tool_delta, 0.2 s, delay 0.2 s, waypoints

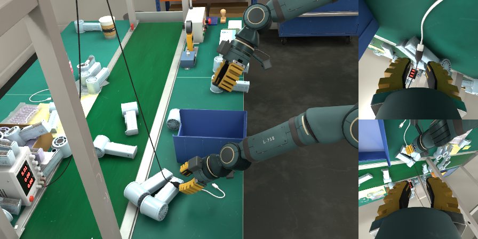R 72 542 850, -53 74 -41, 24 -33 -91, 34. L -48 805 750, -73 64 23, -7 26 -96, 33. Camera 1629, -5 61 79, 100 8 0

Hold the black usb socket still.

R500500500500500500498 L499501539497501501498
